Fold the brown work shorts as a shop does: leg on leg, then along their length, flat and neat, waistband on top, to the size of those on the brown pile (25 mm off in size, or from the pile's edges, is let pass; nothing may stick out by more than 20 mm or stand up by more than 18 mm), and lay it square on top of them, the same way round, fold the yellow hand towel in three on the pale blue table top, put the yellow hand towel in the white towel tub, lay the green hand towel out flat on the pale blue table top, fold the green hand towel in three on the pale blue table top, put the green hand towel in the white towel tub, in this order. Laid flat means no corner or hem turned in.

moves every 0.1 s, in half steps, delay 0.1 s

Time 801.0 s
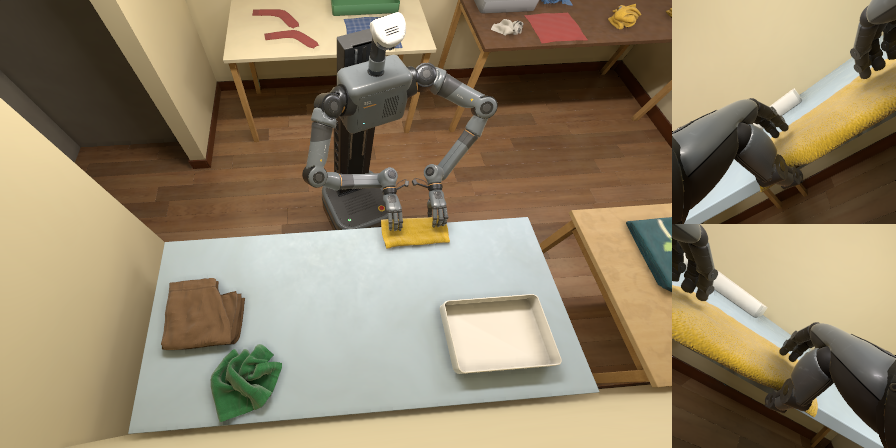C562 R570827423508584446504445416064t517507624i527587625m506587624r484587621e478781459 L612826427501584445490554583063t517493624i527413625m506413625r484413621e662748525

R501502496
hold
hold
hold
R500502500 L500502500
R500504500 L500506500
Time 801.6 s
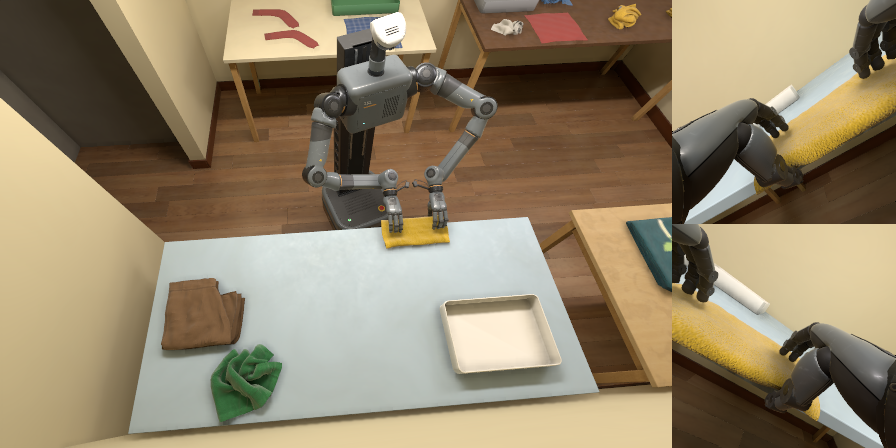C562 R570827423508585447504447415064t517507624i527587625m506587624r484587621e478781459 L612826426501585447490553584063t517493624i527413625m506413625r484413621e661748524

R500508502 L500508500
R500510500 L500508500
R500510500 L500508500
R500508500 L500508500
R500506500 L498506501
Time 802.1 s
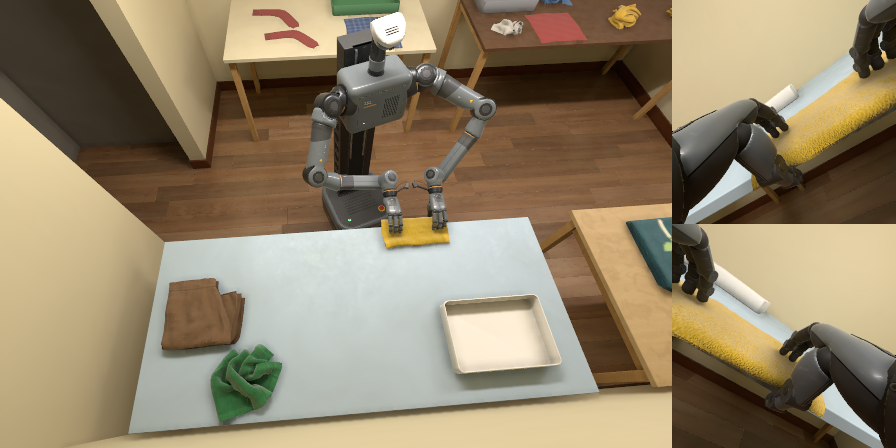C562 R570830423508585447504447415064t517507624i527587625m506587624r484587621e478782460 L612828426501585447490553584063t517493624i527413625m506413625r484413621e661749524

R500504500 L498504501
R500504500 L500504500
R500504500
R500504500 L500502500
L500504500
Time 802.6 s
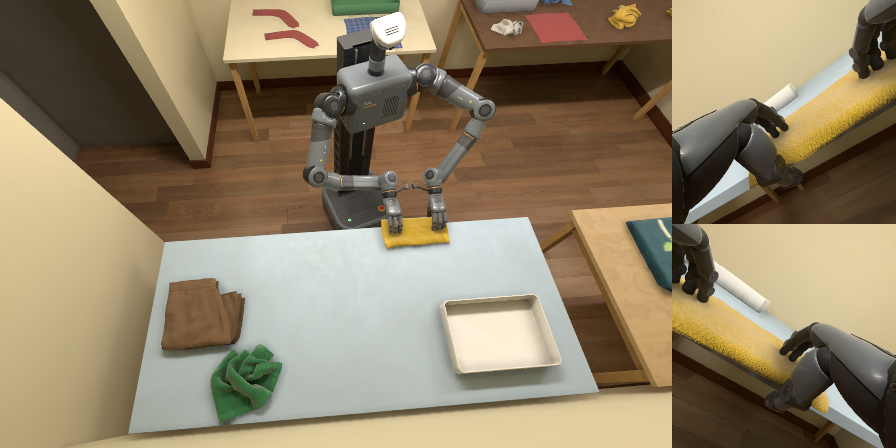C562 R570831423508585447504447415064t517507624i527587625m506588624r484587621e478782460 L612829426501585447490553584063t517493624i527413625m506413625r484413621e661750524

R500502500m500499500
R500502500
hold
R500502500
hold
hold
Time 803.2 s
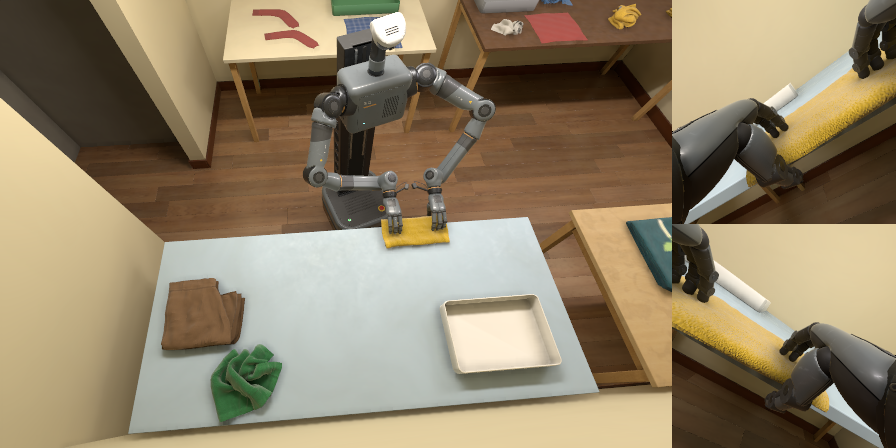C562 R570831423508584447504447415064t517507624i527587625m506588624r484588621e478782460 L612830426501585447490553584064t517493624i527413625m506413625r484413621e660750524

hold
R500502502i500499500 L500502502
R499502504 L499502504
R501502506 L499502506
R501502506r500499500 L499502506
R499502504m500498501 L499502506
R499502504 L501502504i500501501r500499500
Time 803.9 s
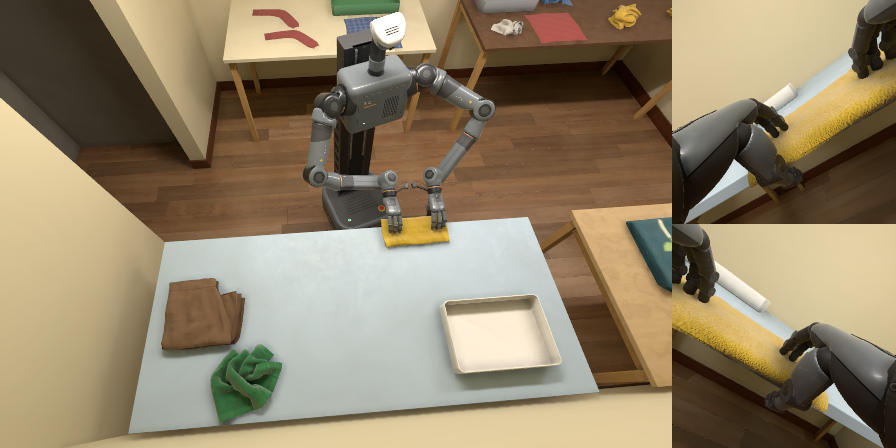C562 R570831424508584447504447416065t517507624i527587625m506588625r484588621e478782460 L612830428501585447490553584064t517493624i527412625m506412625r484413621e661750524

R499502504502500500500 L501502504
R499502504m500498500 Li500502500m500501499
Ri500498500 L500502502
Rm500497499 Lr500501500
Lm500501500
hold
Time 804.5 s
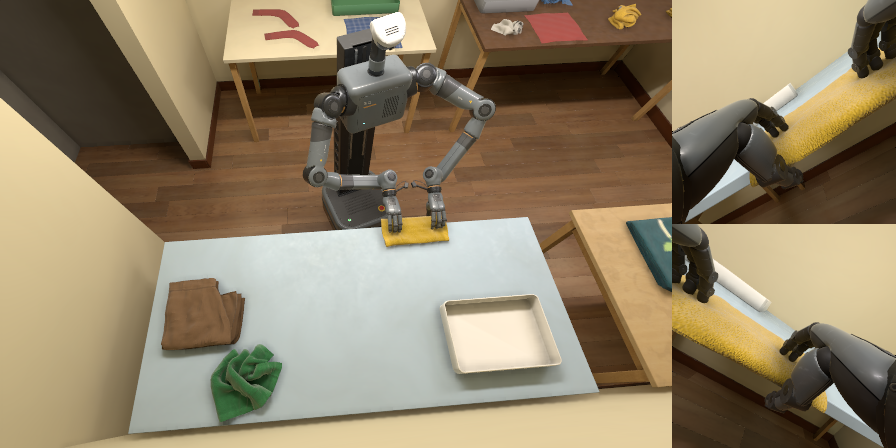C562 R570831425508585447504447415064t517507624i527587625m506587625r484587621e478783461 L612830428501585447490553584064t517493624i527413625m506412624r484412621e661751525

R500502502r500499500
R499502504 L500502502
R499502504 L499502504m500502501
R501502504 L499502506r500501500
R501502504
R499502506 L501502504
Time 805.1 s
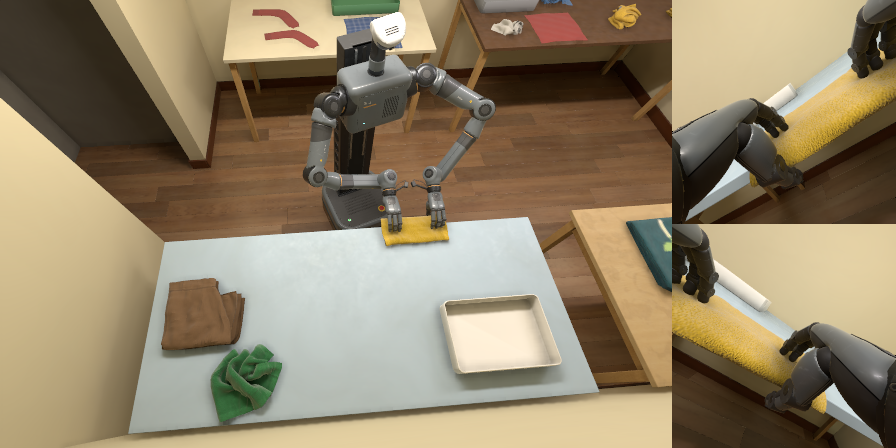C562 R570831426508585447504447415064t517507624i527587625m506587624r484587621e478783461 L612830429501584446490553584064t517493624i527413625m506413625r484412621e661751525

R499502506 L501502506
R499502504 L501502506
R501502504 L501504504
R501504504 L501504504
R499504504 L501502504i500502500
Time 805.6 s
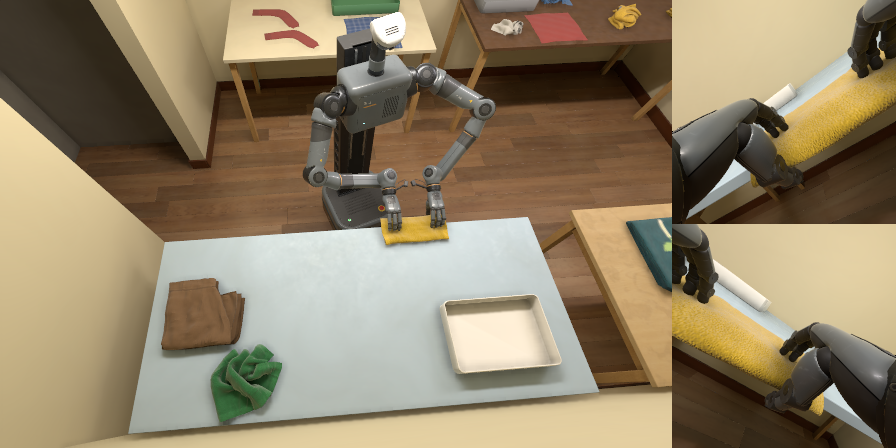C562 R570831427508585447504447415064t517507624i527587625m506587624r484587621e478783461 L611830430501584446490553584064t517493624i527413625m506413625r484413621e661751526

hold
Lr500502500
R500502500
Lm500502499
R500500498500500502500 L500500498500500500500i500501500r500501500
R497496495496500501500 L503496497496502499500
R496492493491500502500t500502500i500498500m500499500r500496500 L506492493490502498500t500498500i500502500m500501500r500504500
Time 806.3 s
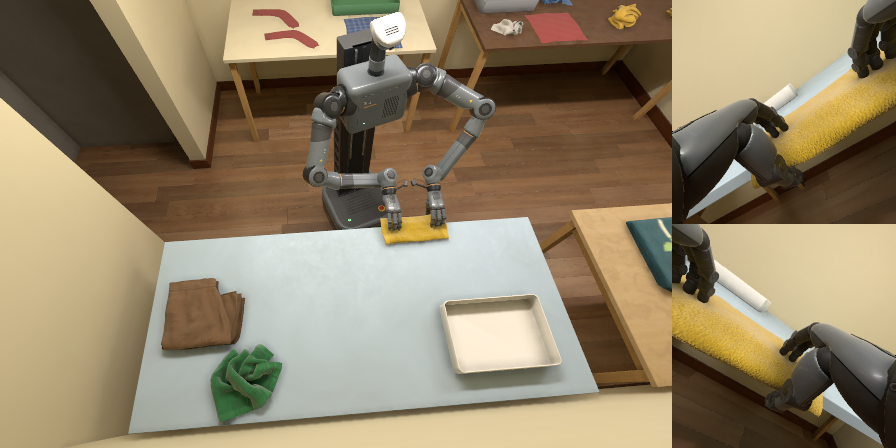C562 R570831427508584446505446416063t517507624i527586625m506586624r484587621e478783461 L612830430501584445491555583063t517493624i527414625m506414624r484414621e662751526

R496490489485500503500t500508500i500495500m500498500r501494500 L507490489487500495500t500491500i500505500m500502500r500505500
R499490487481500502500t501515499i499492500m500496500 L503490486483500494500t501485499i499508500m500504500r500505500
R500494490482500500500t501516499i499491500m500494500r500496500 L501494488482500496500t501484499i499509500m500506500r500504500
R500498492482500500500t501514498i499491499m500493499r501495500 L500498492482500498500t501486498i499509499m500507500r501506500
R501498494481500502500t499493500i500502500m500499500r500501500 L499498494481500495500t499507500i500498500m500501500r500499500
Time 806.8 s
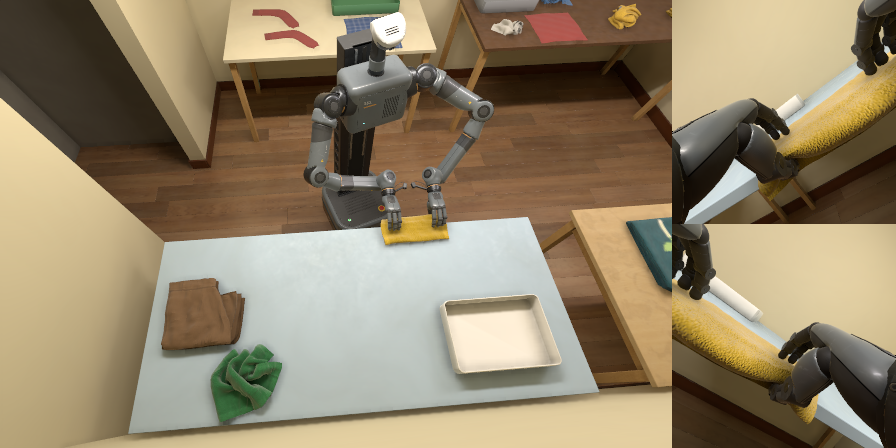C562 R569829424507574433505433426038t518523623i526575624m506580624r485579621e480783461 L613828427504574433493567574038t518476623i526424624m506420624r485421621e660754526

R501498496487500501500t499488500r500502500 Lt499512500r500498500
Rt499487501 Lt499514501
Rt500494500i500502500 Lt500507500
R500500500t500499500 Lt500501500
Rt500502500 Lt500498500
hold
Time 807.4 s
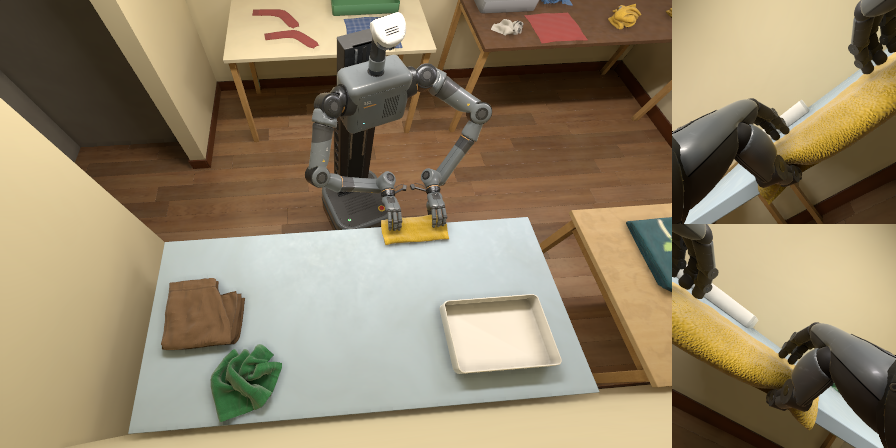C562 R569828423506571429506429430052t517512623i527580625m506581624r484581621e481784461 L613827427505571430494571571052t517488623i527420625m506419624r484419621e660756526

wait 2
R500504500 L500504500t500499500m500501500
R500510500498500500500t500499500i500502500m500501500r500502500 L500510500498500500500t500501500i500498500m500499500r500498500
R500516502 L498516501496500499500
R500520502496500501500t500497500i500503500m500503500r500502500 L498518501494500499500t500503500i500497500m500497500r500497500
R500518502492500500500t500496500i500504500m500504500r500503500 L499518504494498499500t500504500i500496500m500496500r500496500
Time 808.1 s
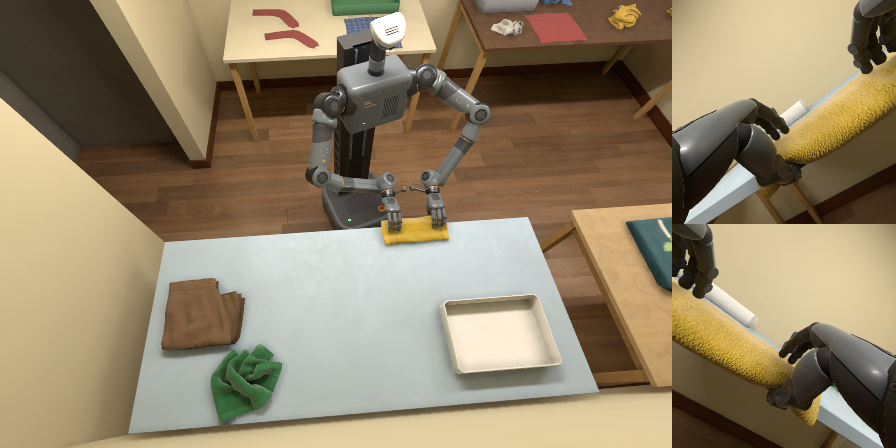C562 R569831423506570429506428430054t517512623i527582625m506582624r484583621e482785462 L612830427505569428495572569054t517488623i527418625m506418624r484418621e658759525

R499512504490500498500t500498500i500502500m500502500r500502500 L499514504492500500500t500502500i500498500m500498500r500498500
R501508504490500498500t500496500i500503500m500504500r500504500 L501510502490500500500t500503500i500497500m500497500r500497500
R500508502490500500500t500498500r500502500 L500508502490500500500
R500506500490500500500i500502500 L500506500490500498500i500498500m500498501
R500504498490500500500 L500504498490500498500
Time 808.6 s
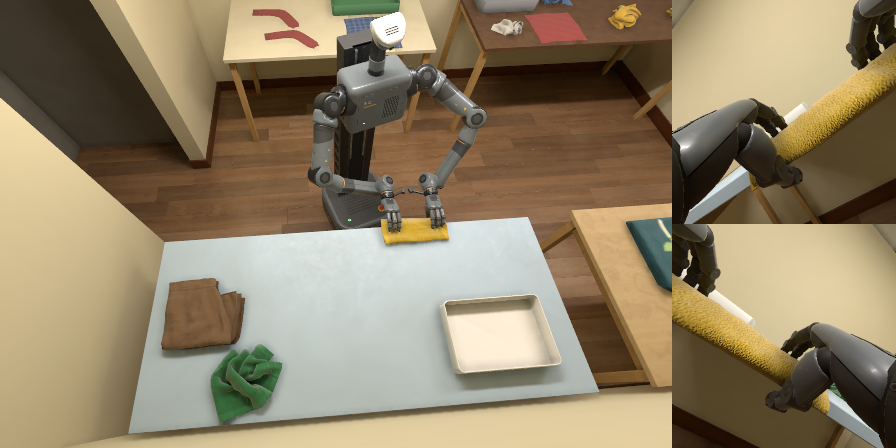C562 R569834424507563422505422438063t517507623i527587625m506587624r484587621e484787464 L612832427506563422495578563063t517493623i527413625m506413624r484413621e656763525

R501502496490500500500 L499504498490500500500
R499502496492500500500i500499500m500499500 L499502496490500500500m500501500
R499502496494500499500 L501502496i500501500
R501502496496502499500 L500502498496500499500
hold
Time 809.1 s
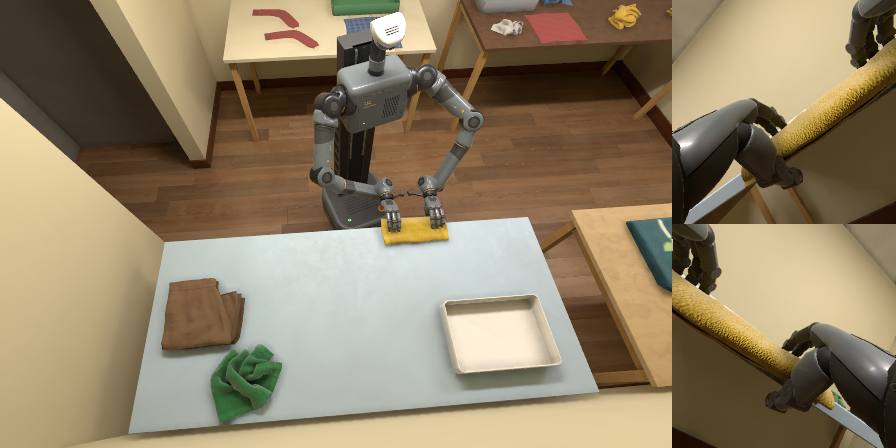C562 R569834423507556418505417444063t517507623i527587625m506587624r484587621e486788464 L613833426507557418496583556063t517493623i527413625m506413625r484413621e654766524

R500500500500500500500
Li500501500
hold
Rt500501500r500499500 Lt500499500r500502500
Ri500499500m500499500 L500500498502500500500i500502500m500501500r500501500
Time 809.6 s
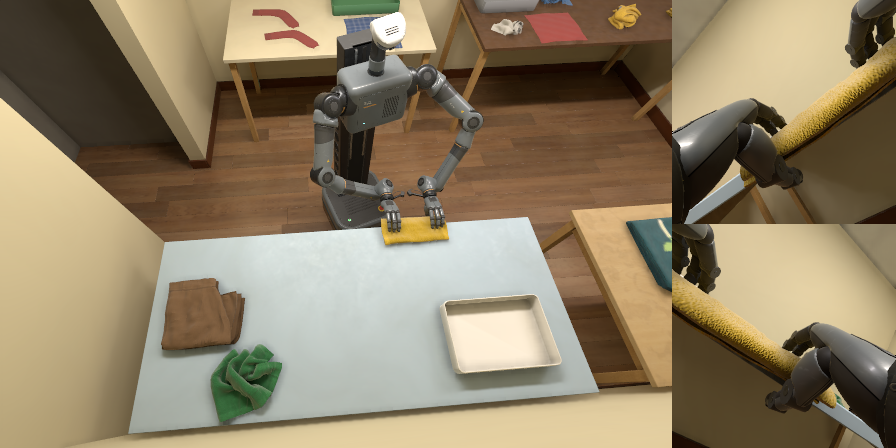C562 R569834423507556417504417444063t517507623i527587625m506587624r484586621e486788464 L612833426507556417496583556063t517493623i527413625m506413625r484413621e654766524

R500500498502500500500t500502500i500497500m500497500r500498500 Lt500498500i500503500m500503500r500503500
R500498498506500501500t500505500m500499500r500495500 L500498498504500501500t500495500m500501500r501506500
R500496498508500500500t500503500m500498500r500498500 L500496498508500502500t500497500i500502500m500502500r500502500
R500494498508500500500m500499500r500495500 L500494498508500500500t500497500i500502500r500505500
R500494498508500500500t500506500i500495500m500497500r500495500 L500494498508500500500t500492500i500505500m500503500r500505500
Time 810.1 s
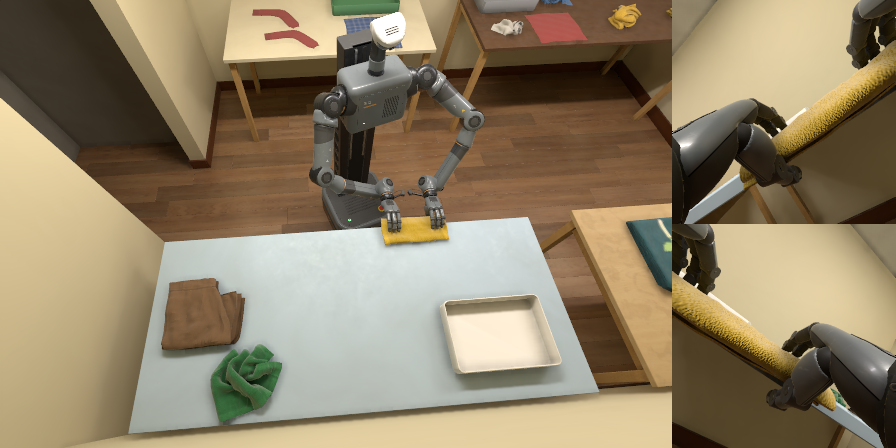C562 R569833422506560420505420440057t517511623i527584625m506585624r484583621e485787464 L613832426506560420495580560057t517489623i527416625m506415625r484417621e655764524

R499492498508498502500t500502500m500495500r500497500 L500492498508500502500t501486499i499509500m500505499
R500490500508498502500t500505500i500497500m500498500r500497500e492488490 L500490498510500502500t501484498i499510499m500506499r500504500
R500484500508500500500t501510499i500494500m500497500r500496500e493488488 L500484500510500500500t501487498i499510499m500507499r500505500
R500478502508500500500t501516498i499491499m500496499 L501480502508500500500m500506500r501506500e512476501
R499478504i499492499m500495499r500496500 L501478502t500499500i500503500r501506500
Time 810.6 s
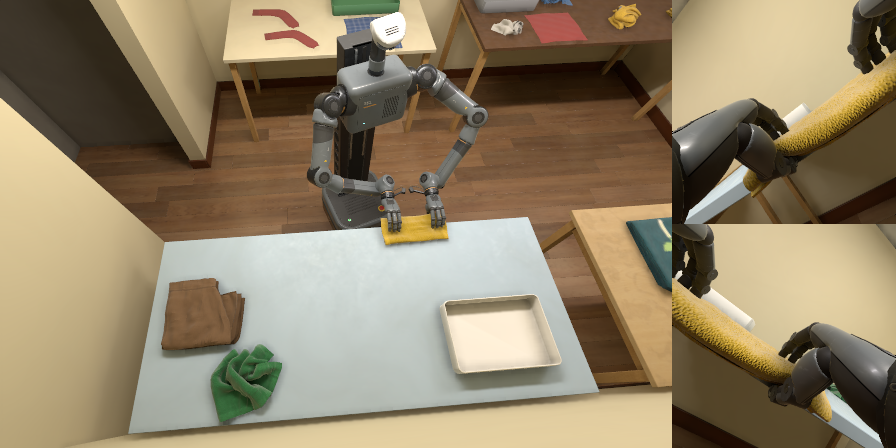C562 R569830423507566425506425434040t517522623i526576624m506580624r485577621e482785461 L613829426506566425495575566030t518473622i526428624m506424624r485425621e658759525

R499480504502502500500t500506500m500496500r500495500 L500478502502500500500i500502500m500503500r501506500
R500484502t500501500i500499500m500497500r500495500 L499484504m500503500
R500492502500500500500m500497500r500496500 Lt500499500i500502500m500503500r500503500
Rt500502500i500499501r500496500 L500498502t500497500i500503500m500503500r500502500
Rm500498500 Lt499504502i500500501m500501501r500498500
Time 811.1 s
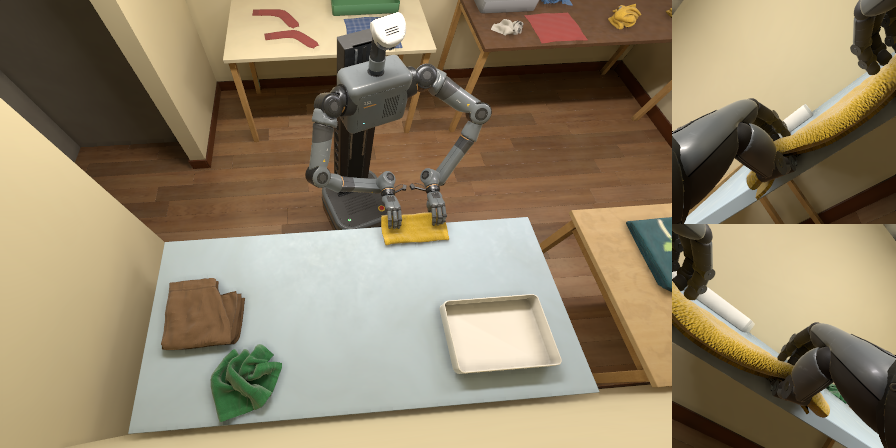C562 R569827423506567426506426433031t517526623i526572624m506574624r485570621e481784461 L613825427506567426494574567026t518473622i526431624m506429624r486432621e659757526

Rt500503500i500498500m500498501r500498500 Lt499500500i500500501r500502500
R500500500i500497499m500497500r500498500 Lt499504501i500498501r500498500
Rt499496501i500499500m500497501r500502500 Li500499500r500498500
Rt499494501i500501501
hold
hold
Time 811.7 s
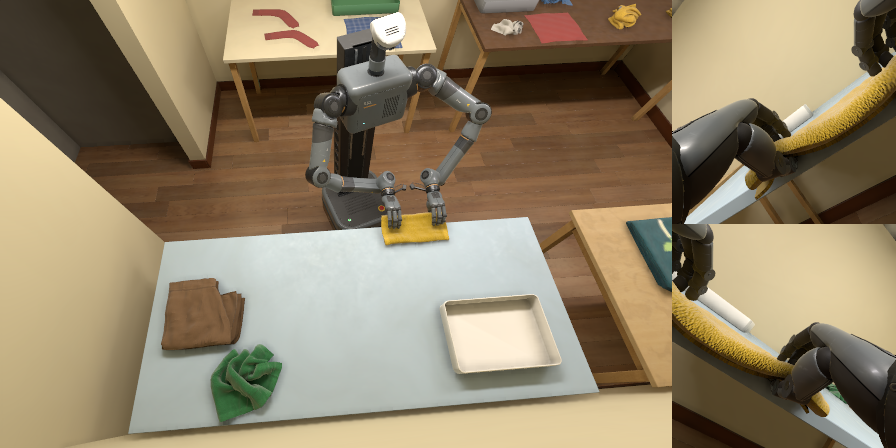C562 R569827423506567426506426433031t517523624i526570625m506571625r485570621e481784461 L613825427506567426495574567031t517477624i526429625m506429625r485429621e659757526

Rt501500500
Rt500501500 L500498500
R500498502t500501500
R500496502t500501500 L500496502m500501500
R500494502498500500500 L500494502498500500500
R500492502t500501500i500499500 L500492502i500501500r500501500
R501492502498500500500 L500492502498500500500t500499500
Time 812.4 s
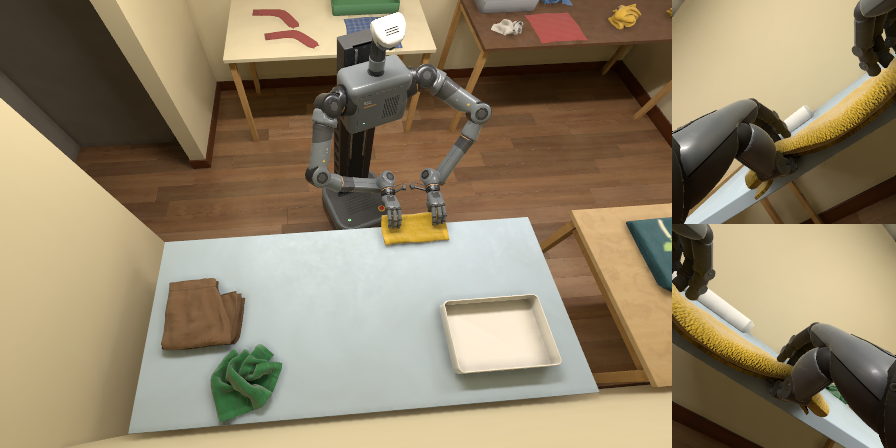C562 R569826424506566425505425434031t517523624i526571625m506570625r485571621e481784461 L613824427506566425495575566031t516477624i526429625m506430625r485429621e660757527

R500492502498500500500t500503499i500497499m500499499r500495500 L500494502496500499500t500497500m500501500r500505500
R499494504496500499500t500507499i500495499m500497499r501493500 L499494504t501493499i500503499m500502499r501506500
Rt500505500i499495500m500495500r500496500 L499496504498500500500t500495500i500505500m500505500
R499498504r500498500 L501498504t500496500m500505500
R499500504t500502500i500496500m500496500r500497500 L501500502498500500500t500497500i500504500m500505500r500503500
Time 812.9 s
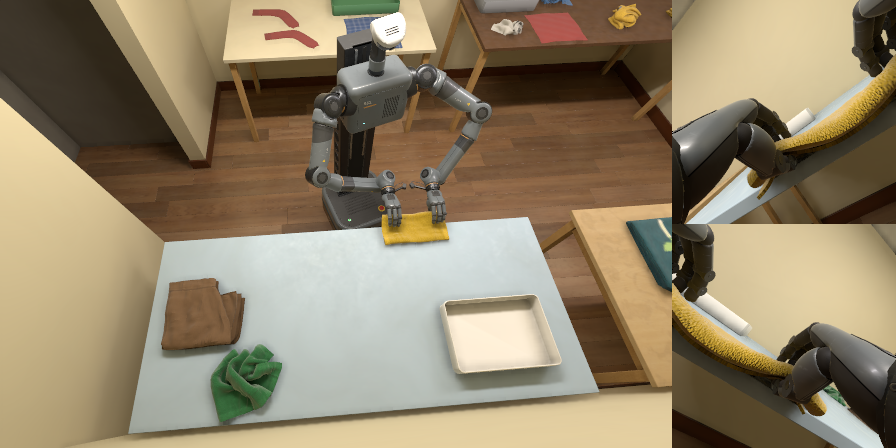C562 R569824424507565424505424436021t517528623i525565625m506567624r486565621e481784461 L612823428506565424495576565022t517472624i525434625m506433625r486435621e660757528

Rt500500499i500499500m500499500r500496500 L500502502t500499500i500501500m500501500r500504500
R501502502t500505499i500497499m500499499r500495500 L500502502t500495498i500503499m500501499r500505500
Rt500501500i500499500m500498500r500499500 Lt500499500i500501500r500502500
Rt500499500m500499500r500498500 Lt500496500i500502500m500502500r500502500
Rt500503499i500497499m500498500r500497500 Lt501494499i500503499m500502500
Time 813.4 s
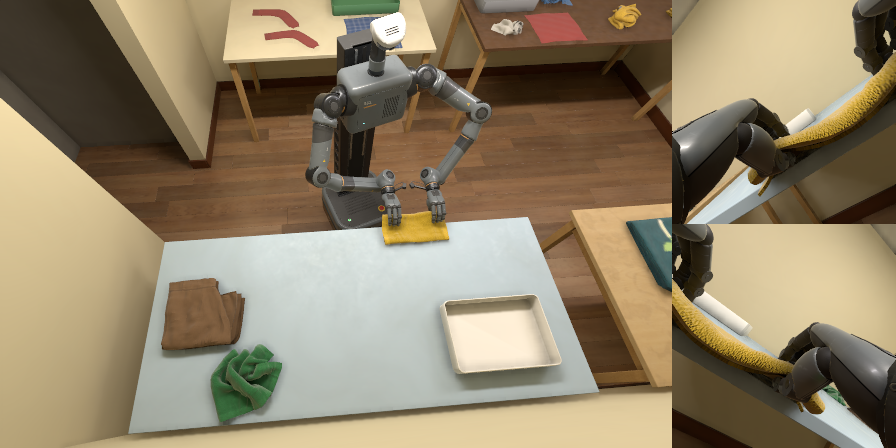C562 R569824425507565424505424436016t517531623i525562624m506563624r486561621e481784461 L613823428506564424495577564015t517468623i525437624m506436624r486440621e660757528

Rt501508498i500494498m500497499 Lt501491498i500505499m500503500r500502500
Rt501509498 Lt501492498i500505499m500503500r500502500
Lm500503499
Rr500499500 Li500504499m500503499r500502500
Ri500497500 Lt500494498i500504499m500503499
Rm500498500r500499500
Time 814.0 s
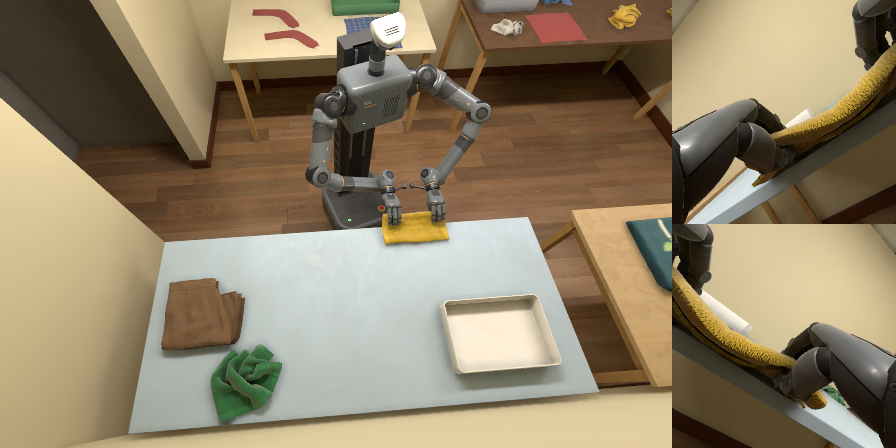C562 R569824425507565424505424436008t517535622i525558624m506561624r487556621e481784461 L613823428506564424495577564006t517462622i525440624m506439624r487444621e660757528

Rt500504499i500496499r500499500 Li500504499
Rt500505499i500496499m500498500r500499500 Lr500501500
Rm500498499r500499500 Li500505499m500503499
Ri500496499r500499500
Rt500506499i500495499r500499500
Rm500497500r500499500
R498496500r500499500 L500496500t501493498
R499490498t501507498i500494498m500496499r500498500 L499492498
R501480494 L499482496502500500500
R502466492502500500500 L500470492m500503499r500501500
